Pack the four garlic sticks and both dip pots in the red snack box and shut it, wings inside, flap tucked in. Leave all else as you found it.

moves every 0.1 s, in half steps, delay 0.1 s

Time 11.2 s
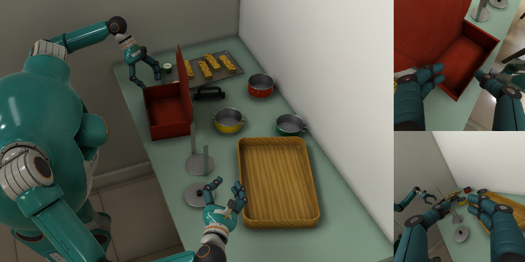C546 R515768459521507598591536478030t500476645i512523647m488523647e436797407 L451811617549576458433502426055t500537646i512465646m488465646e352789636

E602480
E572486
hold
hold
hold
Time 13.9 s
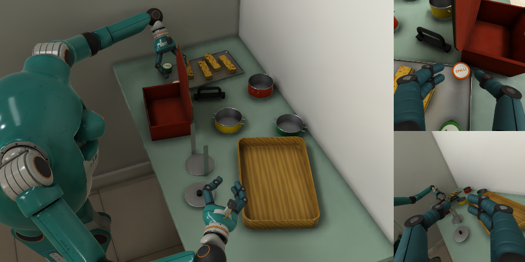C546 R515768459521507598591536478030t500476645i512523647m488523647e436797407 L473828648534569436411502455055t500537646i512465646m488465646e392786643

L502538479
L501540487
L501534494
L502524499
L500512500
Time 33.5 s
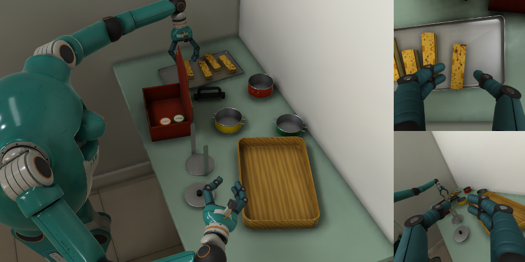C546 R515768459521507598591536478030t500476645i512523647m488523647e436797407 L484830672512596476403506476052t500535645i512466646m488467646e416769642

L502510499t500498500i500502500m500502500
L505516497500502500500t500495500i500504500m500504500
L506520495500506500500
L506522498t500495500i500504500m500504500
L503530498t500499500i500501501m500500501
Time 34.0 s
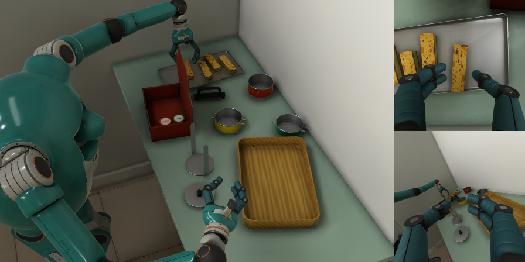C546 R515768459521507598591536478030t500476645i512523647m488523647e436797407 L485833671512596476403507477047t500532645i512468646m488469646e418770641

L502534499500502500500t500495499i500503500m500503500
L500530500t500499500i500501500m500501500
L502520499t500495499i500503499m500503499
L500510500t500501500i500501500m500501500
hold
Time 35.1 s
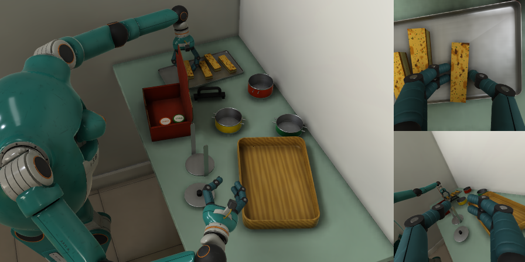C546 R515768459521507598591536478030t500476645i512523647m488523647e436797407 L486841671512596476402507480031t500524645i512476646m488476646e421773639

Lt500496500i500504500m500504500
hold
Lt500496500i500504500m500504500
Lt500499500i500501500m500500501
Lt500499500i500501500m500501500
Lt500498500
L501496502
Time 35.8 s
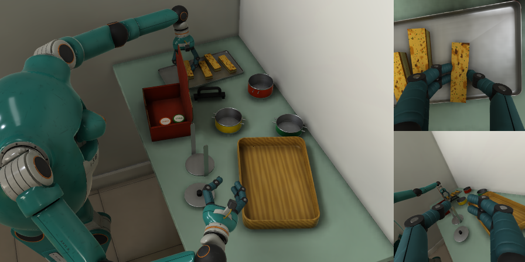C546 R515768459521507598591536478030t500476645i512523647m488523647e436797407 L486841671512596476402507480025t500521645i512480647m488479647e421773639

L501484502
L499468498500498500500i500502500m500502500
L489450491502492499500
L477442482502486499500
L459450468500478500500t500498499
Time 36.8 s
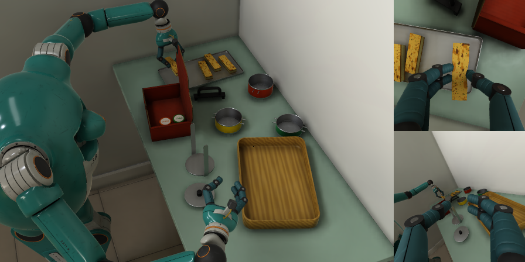C546 R515768459521506598591536478030t500476645i512523647m488523647e436797407 L471824660519597482413508451022t500519645i512481646m488481646e388769650

L461486439500462500500
L470488438500462500500
L479490434500462500500
L488492432500462500500
L496494429500462500500
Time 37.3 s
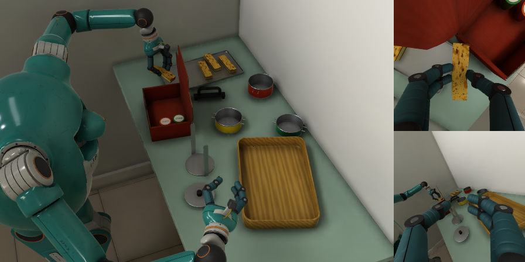C546 R515768459521506598591536478030t500476645i512523647m488523647e436797407 L461819641525596490439508421022t500519645i512481647m488481646e372767650

L500496428499462498500
L508496425499462498500
L511500423500460500500
L516500422500460500500
L518500423500462500500
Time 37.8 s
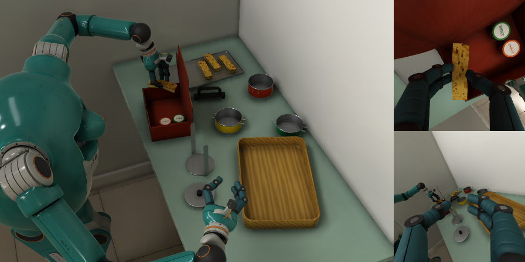C546 R515768459521507598591536478030t500476645i512523647m488523647e436797407 L462819621527596499470507405022t500519645i512481647m488481646e376769650

L520502422499462498500
L522502420500460497500
L522502420499460498500
L521500423499462498500
L516500437500470500500e576532465
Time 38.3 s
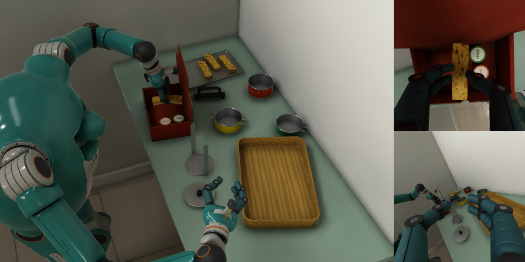C546 R515768459521507598591536478030t500476645i512523647m488523647e436797407 L468819599526596508505507400022t500519645i512481647m488481646e397778646

L512500455500478500500e556506479
L505500477500488500500e530496491
L500500493500496500500
hold
hold
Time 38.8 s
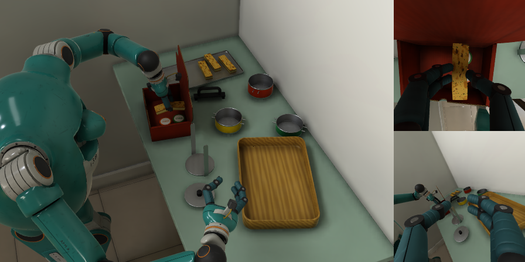C546 R515768459521507598591536478030t500476645i512523647m488523647e436797407 L469819591524596512518507402022t500519645i512481647m488481646e409781640

hold
L502514496500504500500
L501530492500506500500
L500544493
L498550497500502500500
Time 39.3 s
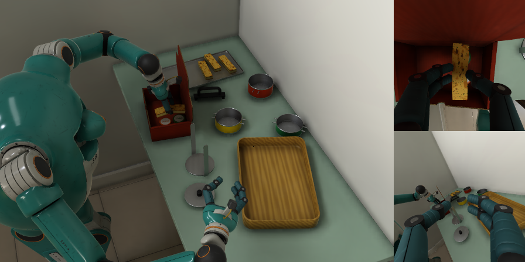C546 R515768459521507598591536478030t500476645i512523647m488523647e436797407 L470823590524596511516507401022t500519645i512481647m488481646e409783640

L500542500
L500530500
L500520500
L499516498
L500510500
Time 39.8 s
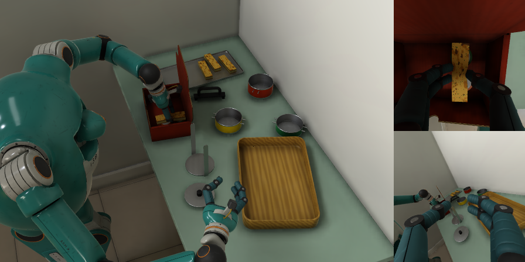C546 R515768459521507598591536478030t500476645i512523647m488523647e436797407 L470832589524596511515507401022t500519645i512481647m488481646e406787639

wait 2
L500500500
Lt500499500
Lt500501500i500499500m500499500
Lt500505500i500495500m500495500
Lt500508500i500493500m500493500
Lt500508500i500493500
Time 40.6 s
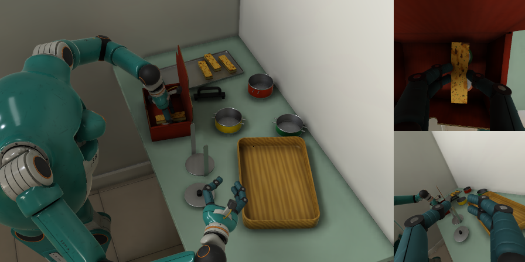C546 R515768459521507598591536478030t500476645i512523647m488523647e436797407 L470833589524596511515507401024t500521645i512480647m488479646e405787639

Lt500505500i500496500
L500496500
L500480500
L501460502
L497440510500504500500
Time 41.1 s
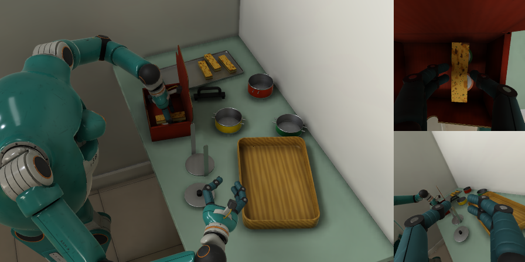C546 R515768459521507598591536478030t500476645i512523647m488523647e436797407 L470831589524596511515507401038t500528645i512473647m488474646e406787639

L491432521500512500500e494450526
L480454541500522500500
L472482560500532503500
L469496569500536503500
L469498569498538501500
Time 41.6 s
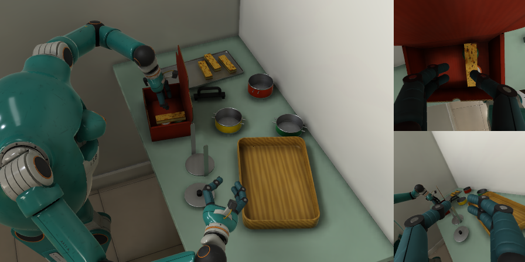C546 R515768459521506598591536478030t500476645i512523647m488523647e436797407 L466819598526596507500507400038t500528645i512473647m488474646e398774647

L470500568498538501500
L470500568500538503500
L471500570501538502500e424474503
L473502569500538500500
L474506570498536501500
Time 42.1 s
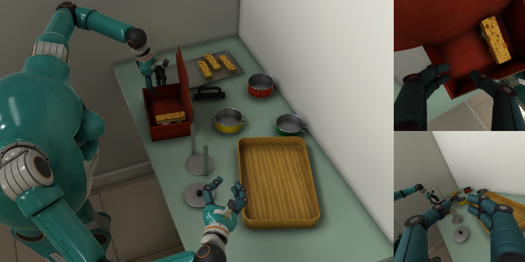C546 R515768459521506598591536478030t500476645i512523647m488523647e436797407 L458818615526596498469507405038t500528645i512473647m488473646e375759652

L477508571498536501500
L480508571500538503500
L482510572501538502500
L486512574500538500500
L489512574498538501500
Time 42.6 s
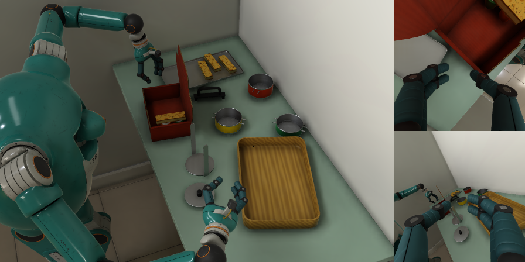C546 R515768459521507598591536478030t500476645i512523647m488523647e436797407 L452820637524596489437507423038t500528645i512473647m488473646e364760650

L491514573500536500500
L494516573500536500500
L494516573501538502500
L495514572501536502500
L495512558500528500500
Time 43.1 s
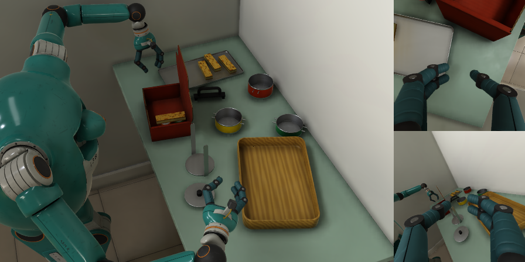C546 R515768459521507598591536478030t500476645i512523647m488523647e436797407 L449825657519596481415507448038t500528645i512473647m488473646e366761650

L496508540500520500500
L498504521
L500500507502504499500
L500500500
hold
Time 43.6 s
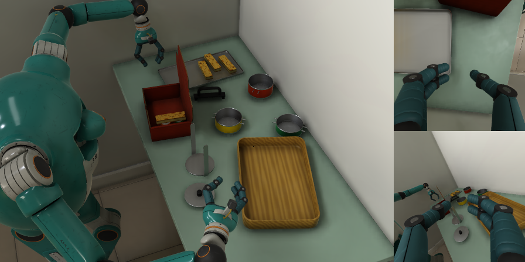C546 R515768459521507598591536478030t500476645i512523647m488523647e436797407 L448827666516596478407507463038t500528645i512473647m488473646e371762651

hold
B508500498
B521501494
B536501490
Lt500499500 B549502487
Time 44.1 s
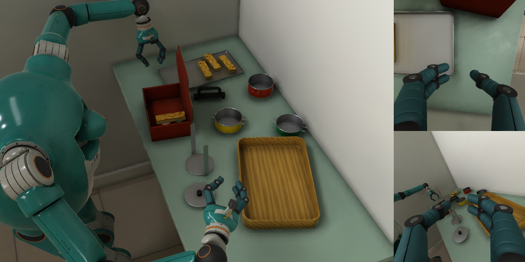C546 R517767458522506597591535477030t500476645i512523647m488523647e439797407 L452826666517596478407508464038t500528645i512473647m488473646e375762651

B557502484
B559501483
B556501484
B550501486
B540501489
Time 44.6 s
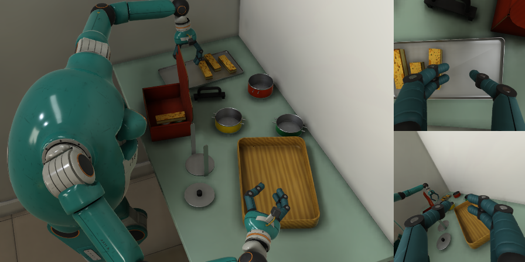C546 R542768453527507596589536473030t500476645i512523647m488523647e462797405 L488827664515596477405507468037t500527645i512473647m488473646e412762653

B526501493
B511501497
hold
hold
hold
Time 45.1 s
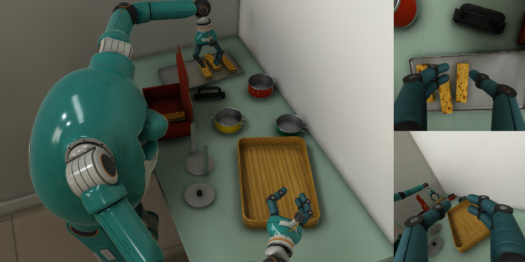C546 R556768449529507595588536470030t500476645i512523647m488523647e472797404 L507827662514596477404507471037t500527645i512473647m488473646e428762653

hold
hold
hold
hold
L496510511507500502500
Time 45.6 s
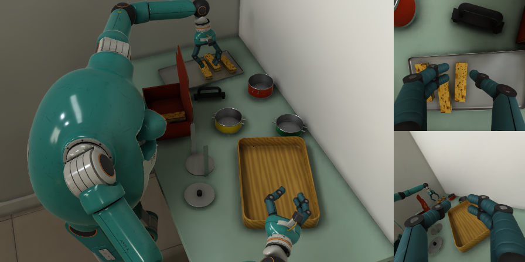C546 R555768449529507595588536470030t500476645i512523647m488523647e471797404 L507827662514596477405507471037t500527645i512473647m488473646e428762653

L493520522515498505500
L489526528519498507500
L488526529521498506500
L488528526520498504500
L491530521514498504500
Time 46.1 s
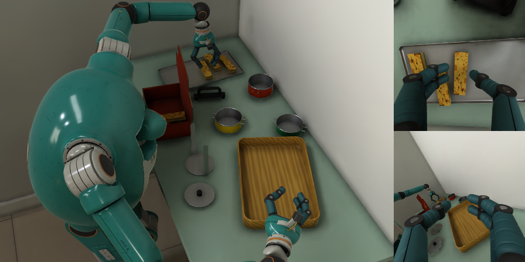C546 R555768449529507595588536470030t500476645i512523647m488523647e472797404 L505832667510599490405507471037t500527645i512473647m488473646e428761653

L495530512508500503500
L497524503
L493514498
L489504496
L486500496
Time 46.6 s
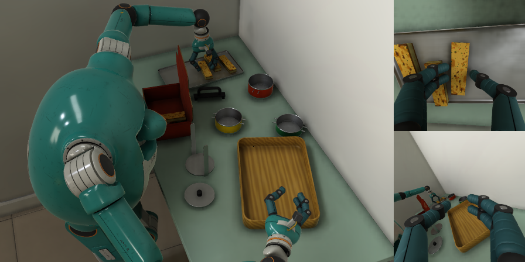C546 R555768449529507595588536470030t500476645i512523647m488523647e472797404 L503838670508600497405507471037t500527645i512473647m488473646e428763653

L488500495
L492500497
hold
hold
hold
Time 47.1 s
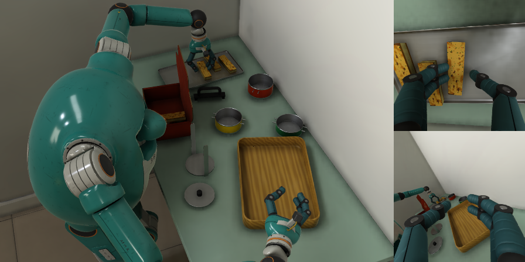C546 R555768449529507595588536470030t500476645i512523647m488523647e472797404 L500839669508600497405507471037t500527645i512473647m488473646e425762653

L501502502492500497500
L503504500482500494500
L503506500475500492500
L504506502475500492500
L504508502482500494500
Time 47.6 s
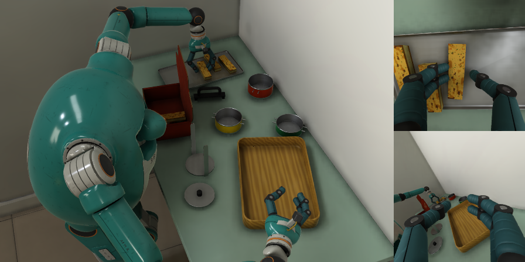C546 R555768449529507595588536470030t500476645i512523647m488523647e472797404 L501839669512598483405507470037t500527645i512473647m488473646e426766652

L503510500492500497500
L500506500
hold
hold
Lt500496500i500505500m500504500
hold
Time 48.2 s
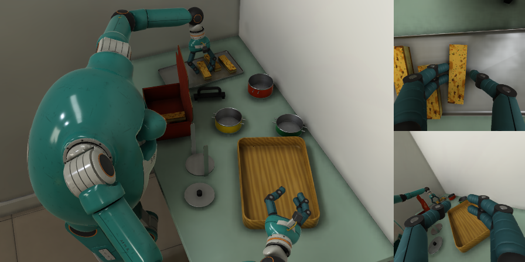C546 R555768449529507595588536470030t500476645i512523647m488523647e472797404 L501841669515596478405507470037t500527645i512473647m488473646e427769652

Lt500496500i500505500m500504500
Lt500496500i500505500m500504500
Lt500496500i500505500m500504500
Lt500496500m500504500
Lt500499500i500502500m500501500
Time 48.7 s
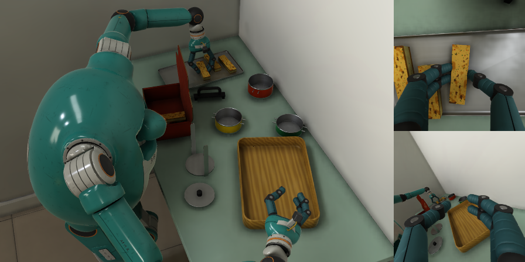C546 R555768449529507595588536470030t500476645i512523647m488523647e472797404 L501841669515596478405507470026t500522645i512480647m488479646e427769652

Lt500499500i500502499m500501500
Lt500499500
hold
L500492500
L500482500
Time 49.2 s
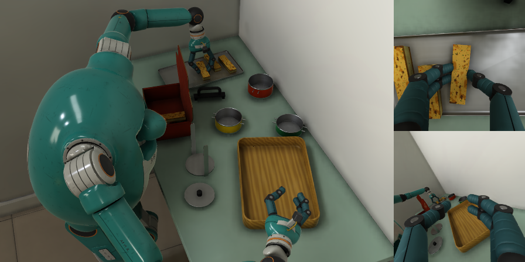C546 R555768449529507595588536470030t500476645i512523647m488523647e472797404 L501841669515596478405507470024t500521646i512482646m488479647e427769652

L500478500
L500478500
L500482500
L500492500498502501500
hold
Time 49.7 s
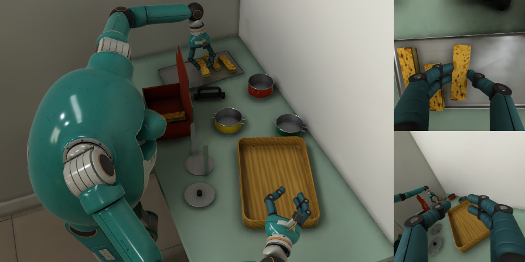C546 R555768449529507595588536470030t500476645i512523647m488523647e472797404 L501836669514596478405507470023t500521646i512482646m488479647e426766652

hold
hold
L499480498
L495460494
L487438485500502500500
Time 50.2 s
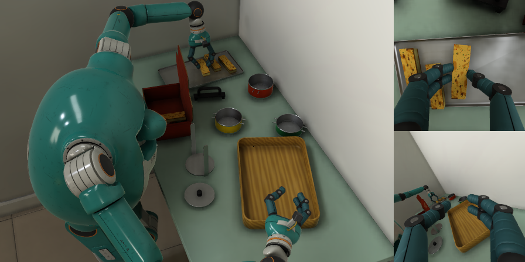C546 R555768449529507595588536470030t500476645i512523647m488523647e472797404 L501833669514596477405507470023t500521646i512482646m488479647e426765652

L478422477500504500500
L471412469500506500500
L468410466498508501500
L466408466498508501500e461468497
L466410466498506501500
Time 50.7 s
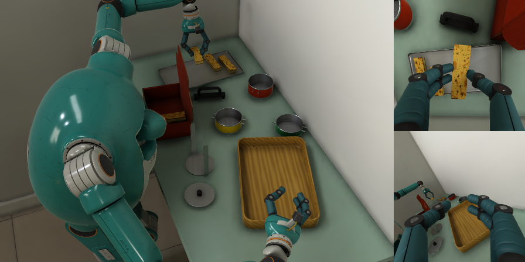C546 R555768449529506595588536470030t500476645i512523647m488523647e472797404 L494810662513596477404507475023t500521646i512482646m488480647e417756653

L460412463498506501500
L458416460498508501500
L451424455500508500500e461490491
L446432449498508501500e454476489
L438442443498508501500e447482485
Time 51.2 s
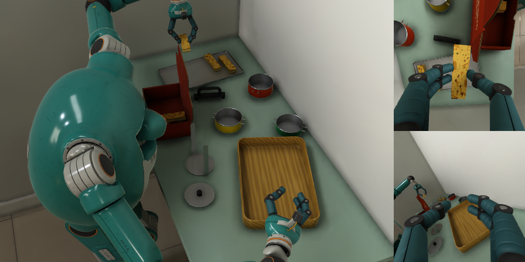C546 R555768449529506595588536470030t500476645i512523647m488523647e472797404 L482787652512596477402508481023t500521646i512482646m488480647e407752651

L432456437498506501500e447500482
L431478432498506501500e448518479
L435498427497508500500e444524474
L449530425497510500500
L464556428498510501500
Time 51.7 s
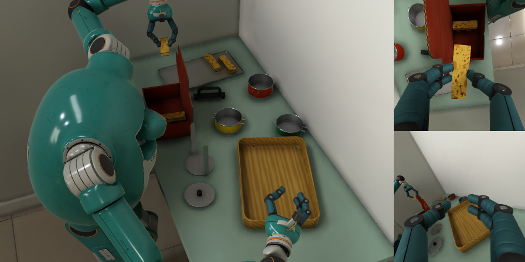C546 R555768449529507595588536470030t500476645i512523647m488523647e472797404 L464781633511596476401508487023t500521646i512482646m488480647e392753646

L482576436498508501500
L497586444498508501500
L505590451497508500500
L509592455499506498500
L510586460500506500500
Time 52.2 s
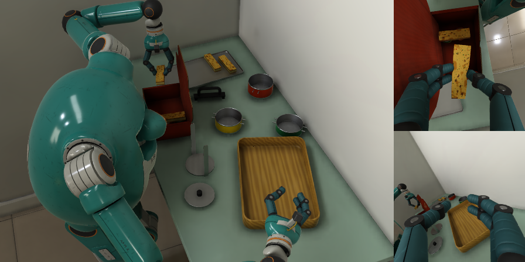C546 R555768449529507595588536470030t500476645i512523647m488523647e472797404 L462802617508596474400507495023t500521646i512482646m488480647e385761641

L510578462
L508558472500504500500
L504536483
L502516493
hold
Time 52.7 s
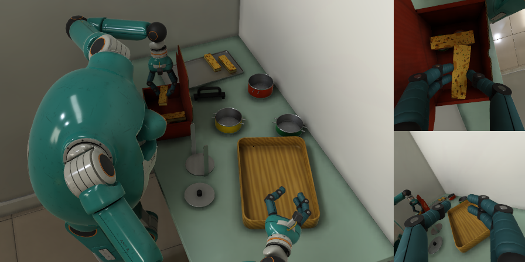C546 R555768449529507595588536470030t500476645i512523647m488523647e472797404 L464818609507596474400507499023t500521646i512482646m488480647e388767641

L500500500
hold
hold
L504520505500492500500
L508542506502486499500
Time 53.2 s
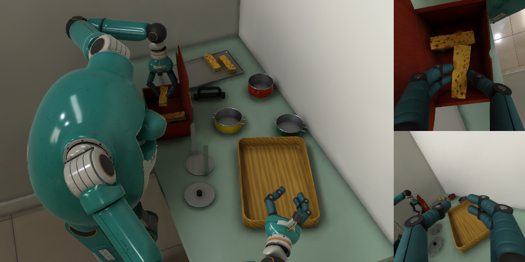C546 R555768449529507595588536470030t500476645i512523647m488523647e472797404 L464819609507596474400507498023t500521646i512482646m488480647e388767641

L507562505502490499500e495534485
L501570502
L498562501
L498548501
L500534500
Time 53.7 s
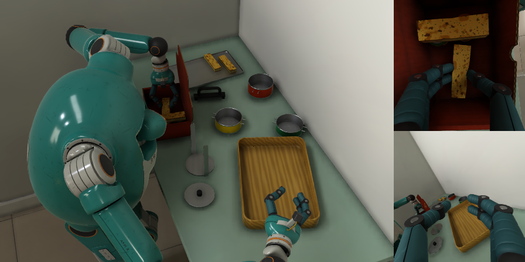C546 R555768449529507595588536470030t500476645i512523647m488523647e472797404 L465835610509596475401507492023t500521646i512482646m488480647e387774638

L500522500
L500510500
hold
L500500500
hold
Li500501500
Lt500501500i500499500m500499500
Lt500504500i500495500m500496500
Lt500506500i500492500m500494500
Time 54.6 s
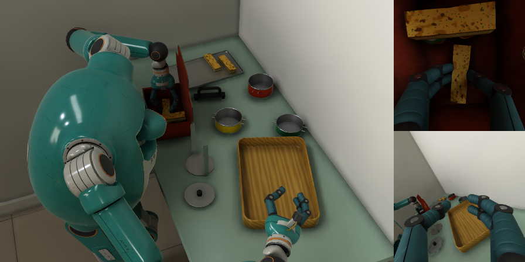C546 R555768449529507595588536470030t500476645i512523647m488523647e472797404 L465839610509596475401507492024t500521646i512482646m488479647e387777637

Lt500506500
hold
hold
hold
L500496500
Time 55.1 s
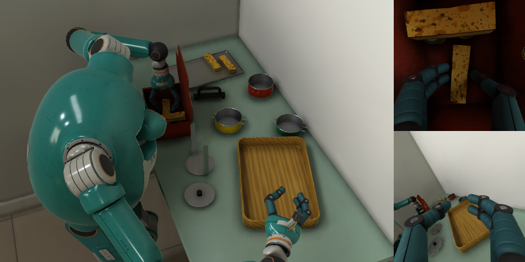C546 R555768449529507595588536470030t500476645i512523647m488523647e472797404 L465839610509596475401507492037t500528646i512474646m488474647e387777637

L500480500
L500458500
L500434500
L498420504
L491428529498496501500
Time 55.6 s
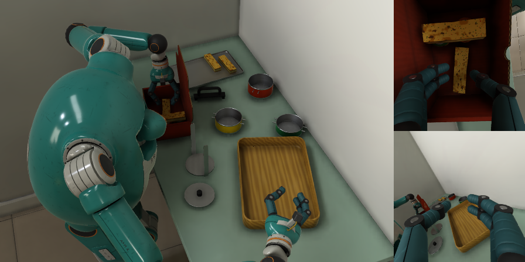C546 R555768449529507595588536470030t500476645i512523647m488523647e472797404 L465828610509596475401507492038t500528646i512474646m488474647e387773638

L479448558498494501500
L470472584497492500500
L464490599500492500500
L465498607500490500500
L471500607500490500500
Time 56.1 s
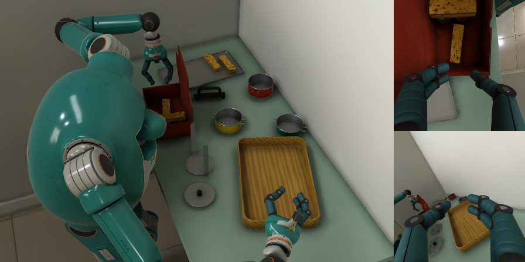C546 R555768449529506595588536470030t500476645i512523647m488523647e472797404 L458819630511596475401507486038t500528646i512474646m488474647e379766636

L488502608500488500500
L509504606501488502500
L544506591501488502500
L574508574503488500500
L594510557503488500500
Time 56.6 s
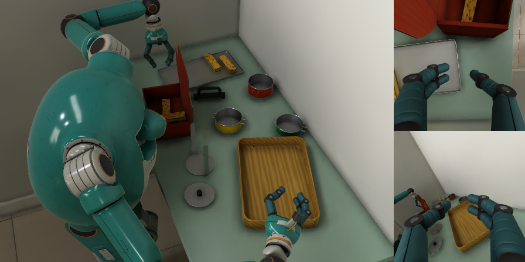C546 R555768449529507595588536470030t500476645i512523647m488523647e472797404 L461820657513596476403507475038t500528646i512474646m488474647e384765639

L601512547503490500500
L602514545502490499500
L600518546502490499500
L600520546502490499500
L599520547503490497500
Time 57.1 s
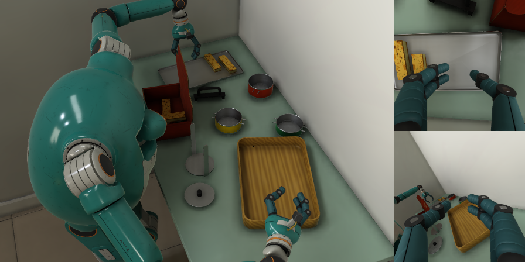C546 R555768449529507595588536470030t500476645i512523647m488523647e472797404 L488824671515596477406506466038t500528646i512474646m488474647e410765650

L592520545503490500500
L582520543503490500500
L563514533502492499500
L540510521502494499500
L519504510
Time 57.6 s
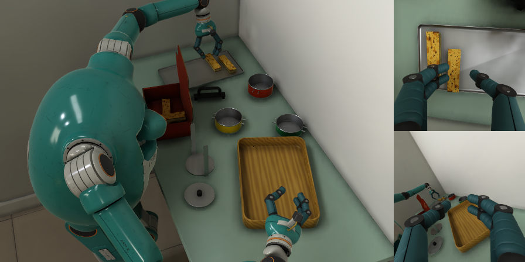C546 R555768449529507595588536470030t500476645i512523647m488523647e472797404 L508830680516596478409506460038t500528646i512474646m488474647e437767652

L505502503
hold
hold
L501508502510500502500
L503518503521500509500
L503524503526500512500
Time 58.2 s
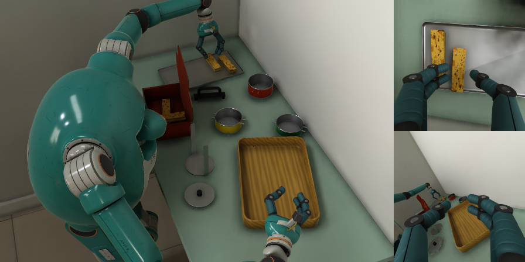C546 R555768449529507595588536470030t500476645i512523647m488523647e472797404 L511831682516597482409507459038t500528646i512474646m488474647e439768651

L504526505525500510500
L501528504515500505500
L498526501
L495518497
L488506495
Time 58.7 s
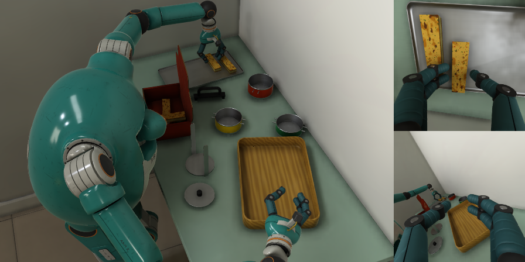C546 R555768449529507595588536470030t500476645i512523647m488523647e472797404 L511838683509600498409507460038t500528646i512474646m488474647e440769651

L486500493
L488500495
hold
L497500500
hold
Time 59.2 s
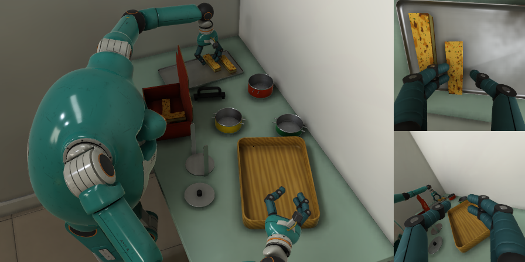C546 R555768449529507595588536470030t500476645i512523647m488523647e472797404 L508839681509600498409508460038t500528646i512474646m488473647e436769651

hold
L501502502492498497500
L503504503484496493500
L502506506478494490500
L502506506477494488500
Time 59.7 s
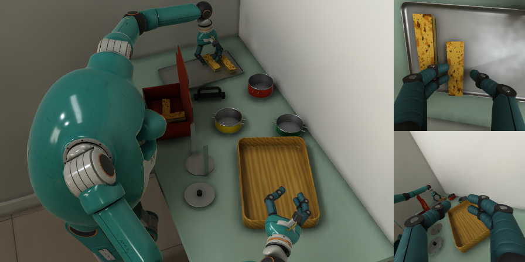C546 R555768449529507595588536470030t500476645i512523647m488523647e472797404 L509839682513599490410507457038t500528646i512474646m488474647e437770651

L501508504482496492500
L500510503492498497500
hold
L500502500
L500500500500500500500
